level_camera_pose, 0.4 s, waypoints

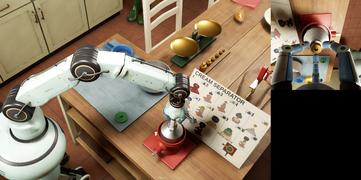R 163 1089 678, 1 100 0, -97 1 -23, 43, tips 0 -29 147, 25 15 146, -26 14 146. Base. Camera 1303, 0 78 62, 100 0 0
R541772419501600500403501477043t500500500i500500500m500500500 B500500500

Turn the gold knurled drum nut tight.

R540772419500600500458500409043
